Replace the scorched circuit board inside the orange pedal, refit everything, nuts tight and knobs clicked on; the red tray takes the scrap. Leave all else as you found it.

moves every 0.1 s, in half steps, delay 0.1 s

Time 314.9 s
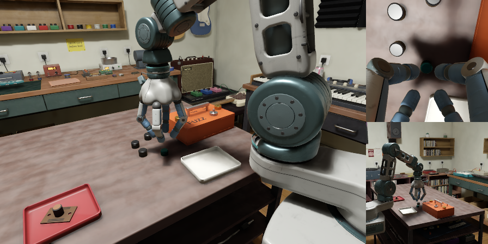C524 R485568384500600500599500489036t500472658i528500657m500528658r472500657e534468344

hold
R502502501
R500514500
R500532500
R501548498
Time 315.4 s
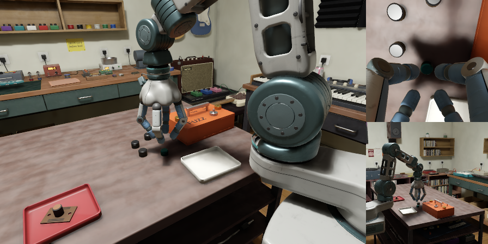C524 R485569383500600500599500489036t500472658i528500657m500528658r472500657e534468345

R501552498
R500548500
R500542500
R500530500
hold
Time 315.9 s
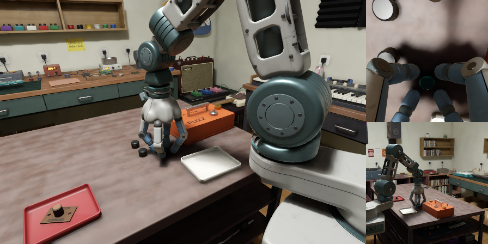C524 R485581383500600500599500489036t500472658i528500657m500528658r472500657e529470349

R502504501
hold
hold
Rt500505500i496500500m500495500r505500500
hold
Rt500506500i496500500m500495500r505500500
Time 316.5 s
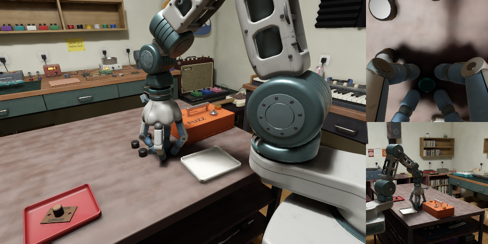C524 R485582383500600500599500489036t500473658i528500657m500528658r472500657e528471349

Rt500506500i496500500m500495500r505500500
Rt500506500i496500500m500495500r505500500
Rt500506500i496500500m500495500r505500500
Rt500501499i496500500m500499499r505500500
Rt500500499i496500500r500500499
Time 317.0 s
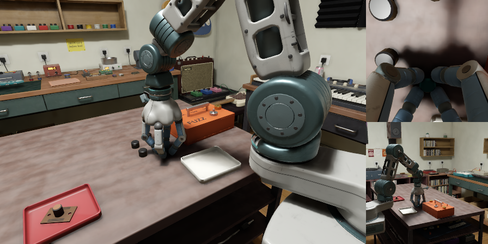C524 R485582383500600500599500489020t500482658i521500657m500521658r480500658e528471349

Rt500505498i498500499m500494498r504500498
Rt500510497i491500496m500487495r511500495
Rt500514494i485500492m500481491r518500491
Rt500514493i483500491m500479489r519500490
hold
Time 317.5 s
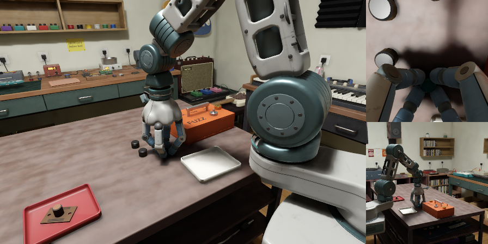C524 R485582383500600500599500489018t500483658i519500657m500520658r482500657e528471349

Rm500480490
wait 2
R500474500
R502442501
R507408509500502500500
R518394520
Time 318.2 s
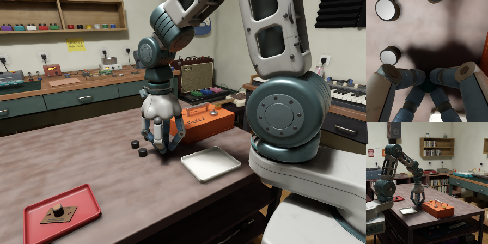C524 R485576383500600500599500489017t500484658i519500657m500520658r482500657e531469347

R542406543498502499500
R566432565498502499500
R584464582498504499500
R589488590
R590498591500502500500
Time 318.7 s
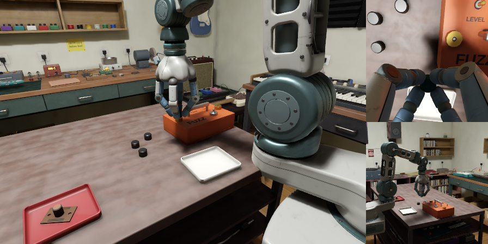C524 R498555396500600500599500486017t500484658i519500657m500520658r482500657e544467345

R590502591500502500500
R591502589501504498500
R585506585
R559520558
R533532531
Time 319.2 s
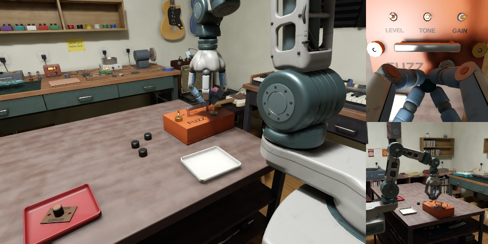C524 R521555419500600500599500484017t500484658i519500657m500520658r482500657e550468357

R510524511
R503510502
hold
hold
hold
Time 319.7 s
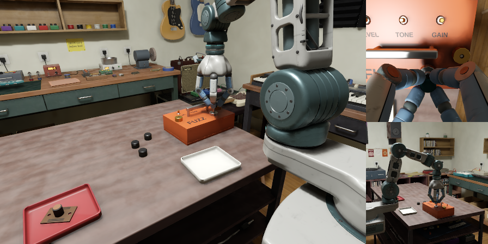C524 R526559423501600500599499484017t500484658i519500657m500520658r482500657e551468361

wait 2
R499504502t500512494i484501491m499480490r518501491
R499506502i484501491m499480490r518501491
R500510500499502502500i484501491m499480490r518501491
R499512497i484501492m499480490r518501491
R500514500i484501492m499480490r518501491
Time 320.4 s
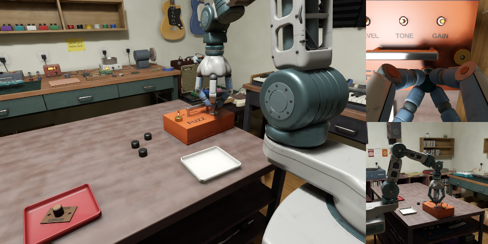C524 R525560423500600500599500484017t500484658i519500656m500520658r482500657e551468361

R500514500i484501492m499480490r518501491
R500512500i484501492m499480490r518501491
R500514500i484502492m499480490r518502491
Ri484502492m499480490r518502491
Ri484502491m499479489r518502490
